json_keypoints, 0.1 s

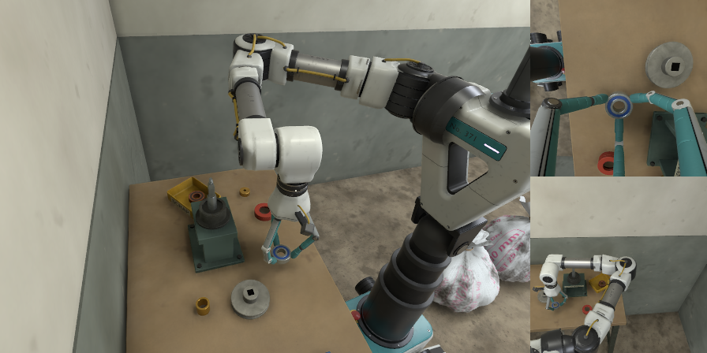R 413 -95 54, 0 0 -100, 82 -57 0, 40, tips 0 -26 198, 23 14 199, -23 14 199. Camera 665 283 648, -35 -69 -63, -91 41 6
{"arm": {"points": [412.7, -95.2, 174.1, 388.2, -78.3, 54.0, 437.5, -112.2, 54.1], "thumb": [0.0, -25.6, 198.3], "index": [22.7, 13.9, 198.6], "middle": [-22.6, 14.2, 198.9]}}

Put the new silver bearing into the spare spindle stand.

{"arm": {"points": [416.1, -98.2, 246.9, 397.6, -85.7, 126.9, 434.5, -111.0, 126.9], "thumb": [0.0, -5.1, 192.0], "index": [-3.9, -1.9, 188.8], "middle": [5.2, -3.1, 187.9]}}
